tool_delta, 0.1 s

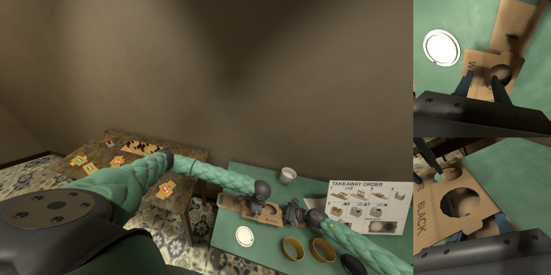R 404 858 372, -66 60 45, 56 0 83, 50. L 253 802 348, 0 100 0, 25 0 97, 43. Base. Camera 876, 0 63 78, 100 0 0

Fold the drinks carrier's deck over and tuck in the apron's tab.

R493500506500498500501 L500498519500500500502 B500500500
